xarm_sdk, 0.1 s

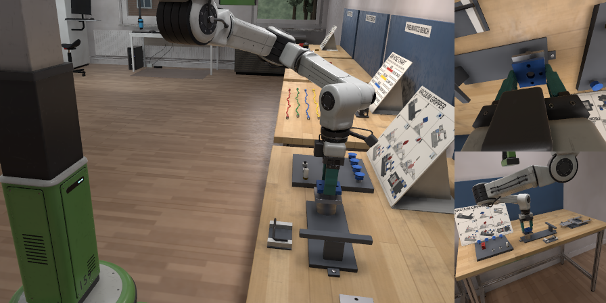R 685 48 88, 0 0 -100, -2 100 0, 59. Base. Camera 583 -906 528, -16 92 -36, 98 18 2
arm.set_servo_cartesian([684.9, 47.7, 88.4, 179.9, -0.1, -178.9])
arm.set_gripper_position(536)
base.move(0.0, 0.0, 0.0)

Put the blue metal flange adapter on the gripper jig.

arm.set_servo_cartesian([685.0, 47.8, 80.1, 180.0, 0.0, -178.9])
arm.set_gripper_position(449)
base.move(0.2, 0.0, 0.0)
